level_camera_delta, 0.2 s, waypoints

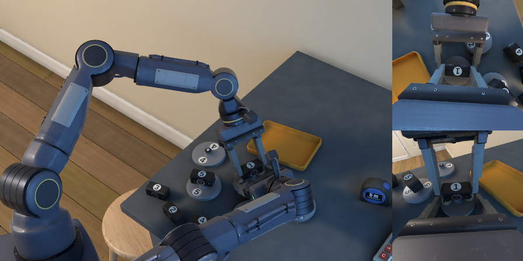R 11 1274 1094, -41 52 75, 87 0 49, 89. L 6 1235 1104, 22 87 -44, -89 0 -45, 59. Camera 2162, -8 70 71, 99 11 0

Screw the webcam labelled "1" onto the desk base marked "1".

R500500500500500500484 L501503500500545500488
